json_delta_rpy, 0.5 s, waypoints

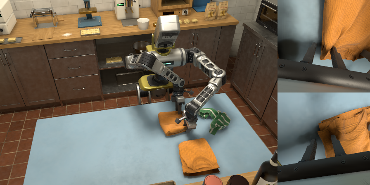R 314 44 850, 22 0 -98, 98 1 22, 40. L 476 45 850, -22 0 -98, -98 0 22, 40. Base. Camera 1424 -397 1932, -78 12 -62, 18 98 -2

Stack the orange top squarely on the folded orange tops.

{"right": {"position": {"x": -7.9, "y": -16.2, "z": 58.8}, "rotation": {"roll": 0.2, "pitch": 3.1, "yaw": 0.0}, "grip": 0.39}, "left": {"position": {"x": 8.2, "y": 17.2, "z": 60.5}, "rotation": {"roll": -0.1, "pitch": -3.2, "yaw": -0.1}, "grip": 0.39}}
